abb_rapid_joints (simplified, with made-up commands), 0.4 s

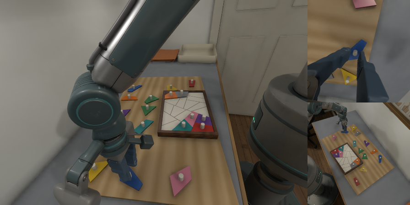R joints -53 52 81 -1 46 33, 423 514 56, 1 0 -100, -34 94 0, 24. Torso joints 174. Base. Camera 222 606 428, 52 -62 -59, -80 -59 -8
MoveAbsJ [-52.8,52.3,81.5,-0.6,45.9,33.1], v10, fine, tool0;
g_MoveTo 23.5;
Set_torso [173.9];
Set_base [0.0,0.0,0.0];

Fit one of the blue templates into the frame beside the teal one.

MoveAbsJ [-52.6,54.5,81.6,-0.6,43.5,32.9], v80, fine, tool0;
Set_base [0.2,-0.2,0.0];
